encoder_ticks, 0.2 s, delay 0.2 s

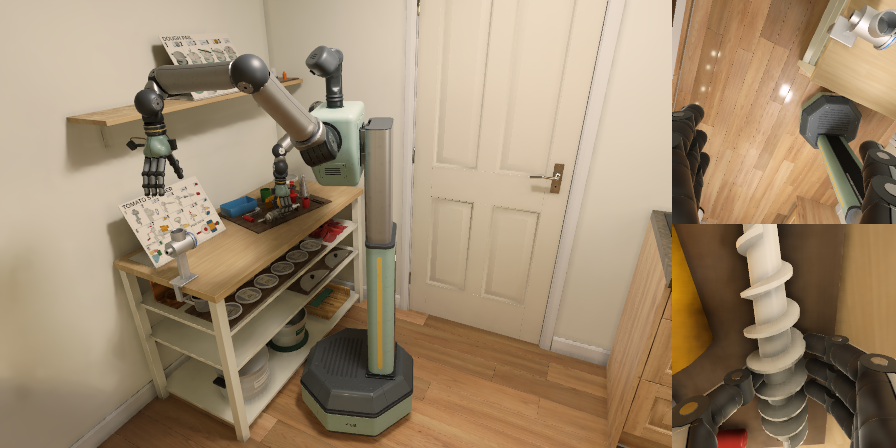R joints 89 66 -125 108 -48 -8 -19, 431 -354 43, 7 11 -99, -83 56 1, 33, tips 0 -25 145, 23 23 147, 0 26 147, -23 24 147. L joints -20 142 17 88 -79 48 -159, 496 459 489, 0 0 -100, 0 -100 0, 126, tips 0 76 145, 23 -74 147, 0 -74 147, -23 -74 147. Torso joints 842. Base. Camera -232 1555 886, 17 -89 -42, -98 -17 -5
3056,2798,626,3276,1503,1953,1835,33,0,-25,145,23,23,147,0,26,147,-23,24,147,1822,3662,2240,3049,1154,2596,234,126,0,76,145,23,-74,147,0,-74,147,-23,-74,147,842,0,0,2048

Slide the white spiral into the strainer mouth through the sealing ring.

3117,2812,664,3327,1408,1980,1885,18,0,0,134,23,7,141,0,10,142,-23,7,141,1823,3661,2239,3050,1154,2595,233,126,0,76,145,23,-74,147,0,-74,147,-23,-74,147,842,0,0,2048
